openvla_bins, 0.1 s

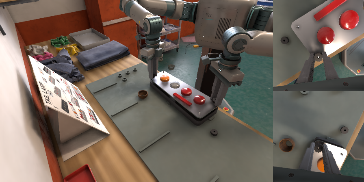R 90 -86 853, 7 78 62, 70 -48 53, 24. L 338 38 669, 7 78 62, -16 -61 78, 24. Base. Camera 546, -7 -78 -62

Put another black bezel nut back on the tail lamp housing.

128 128 128 127 122 124 0 128 128 128 128 122 123 28 128 128 128
